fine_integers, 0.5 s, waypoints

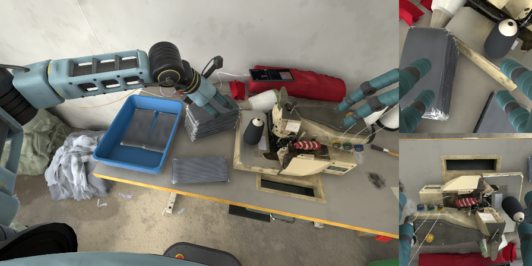R 399 -268 375, 0 0 -100, 0 100 0, 112, tips 19 -66 131, 19 66 131, -19 66 131, -19 -66 131. L 531 40 230, 42 -49 -77, -76 -65 0, 66, tips 19 41 131, 19 -41 131, -19 -42 131, -19 41 131. Camera 126 14 617, 58 12 -80, 20 -98 0
39865,-26754,37505,-3,-31396,31,11170,1859,-6587,13115,1857,6570,13121,-1857,6570,13121,-1857,-6571,13121,53132,3988,23024,24631,-11417,8943,6635,1857,4124,13100,1857,-4131,13131,-1857,-4163,13103,-1857,4129,13087

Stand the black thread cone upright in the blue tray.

39862,-26824,37487,-3,-31404,17,11170,1859,-6583,13116,1857,6567,13123,-1857,6567,13123,-1857,-6567,13123,51785,-6465,21986,23140,-13323,8416,6643,1857,4144,13100,1857,-4166,13131,-1857,-4199,13102,-1857,4164,13087
